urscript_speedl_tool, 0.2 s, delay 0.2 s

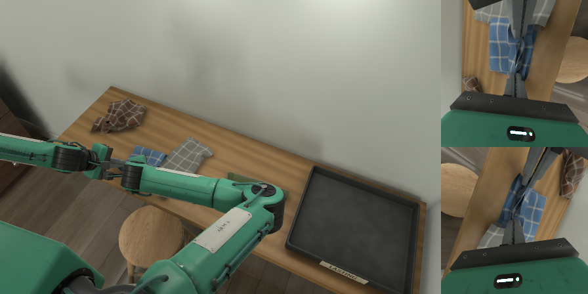R -261 900 563, -11 80 59, -21 -60 78, 3. L -353 899 595, 47 77 43, -34 61 -72, 2. Base. Camera 927, 0 80 60, 100 0 0

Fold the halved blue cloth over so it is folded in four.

speedl(in_tool([-0.001, -0.003, 0.000, -0.02, -0.08, 0.25]), a=5) # right
rq_move(255) # right
speedl(in_tool([-0.012, 0.004, -0.001, 0.07, -0.04, -0.04]), a=5) # left
rq_move(241) # left
set_base([0.000, 0.000, 0.00])
